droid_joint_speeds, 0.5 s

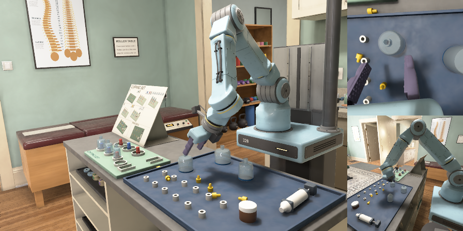R joints -3 43 24 109 -82 71 -51, 537 60 94, 10 -57 -82, -98 -18 0, 59. Torso joints 520. Base. Camera 1108 763 373, -55 -81 -18, -82 57 -6

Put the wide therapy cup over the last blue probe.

[0.02, 0.05, -0.03, 0.01, -0.05, -0.06, 0.06, 0.18, 0.000, 0.000, 0.000, 0.000]
